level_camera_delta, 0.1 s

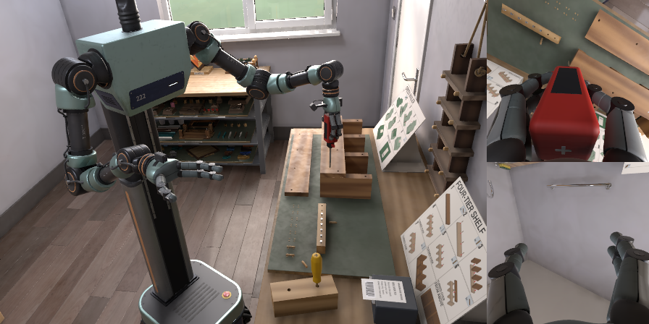R -157 474 722, 77 -1 -64, 64 11 76, 126, tips 0 -72 145, 12 71 147, -12 71 147. L 267 673 1298, 0 99 -12, -23 12 97, 35, tips 0 25 144, 12 -27 146, -12 -27 146. Base. Camera 1784, -5 51 86, 100 10 0

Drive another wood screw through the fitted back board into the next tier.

R500500500500500500500t500500500i500500500m500500500 L479519441504499500485t500466485i500529490m500528489 B500500500
